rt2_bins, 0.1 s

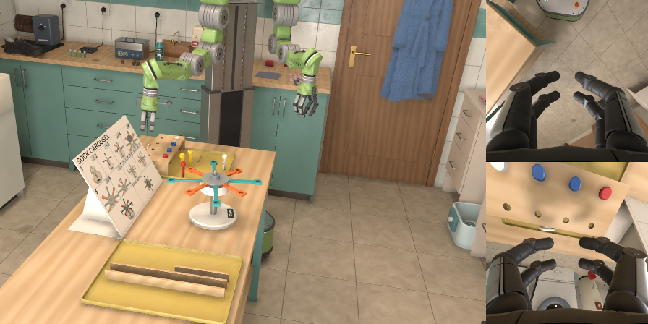R 379 -623 1017, 1 -9 -100, 93 -36 4, 34, tips 19 -25 131, 18 25 130, -18 25 131, -18 -25 130. L 490 86 1052, -1 0 -100, -10 100 0, 22, tips 18 19 147, 18 -19 147, -18 -19 146, -18 19 146. Base. Camera 2251 -1226 1809, -79 45 -43, 47 88 7

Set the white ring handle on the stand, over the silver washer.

0 116 128 115 132 129 114 186 128 128 128 128 128 128 128 128 128 128 128 128 128 128 128 128 128 128 210 128 128 128 128 128 128 128 128 128 128 128 128 128 128 128
